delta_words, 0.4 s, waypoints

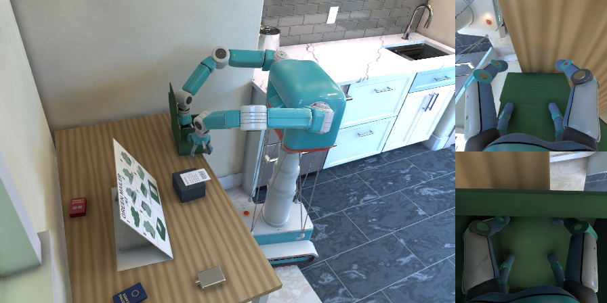R -157 1055 1484, 0 100 0, 89 0 -46, 90, tips 0 -52 123, 52 0 123, 0 52 123, -52 0 123. L -64 986 1284, -10 92 37, -49 28 -83, 98, tips 0 57 123, 55 0 123, 0 -55 123, -56 0 123. Base. Camera 1870, 4 62 79, 100 -7 0

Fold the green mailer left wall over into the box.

R right 2 down 9 away 2 tipaway 0 close 1t500500500i494500501m500499500r505500501 L left 6 up 3 away 12 tipaway 0 close 27t500490500i481500500m500520500r519500500 B499500500
